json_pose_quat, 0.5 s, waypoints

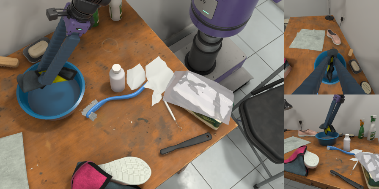R 876 -13 192, 47 -18 -86, -34 -94 0, 10. Camera 950 594 1153, -28 -33 -90, -81 59 3
{"arm": {"position": [0.876, -0.013, 0.192], "rotation": [0.047, 0.951, -0.167, 0.257], "gripper": 0.010}}

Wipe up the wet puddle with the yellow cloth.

{"arm": {"rotation": [0.048, 0.951, -0.168, 0.257], "gripper": 0.005}}
